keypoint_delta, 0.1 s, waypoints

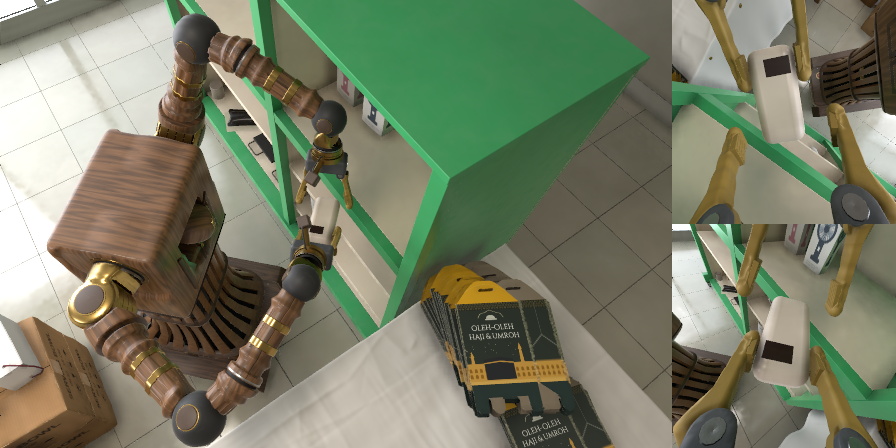R -19 975 505, 15 56 81, 98 0 -18, 59. L -10 951 576, -4 94 -34, -99 -1 11, 99. Camera 1076, 1 88 47, 100 -2 0

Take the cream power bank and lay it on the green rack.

R564535574530493504504492497 L480483548499499500499500501
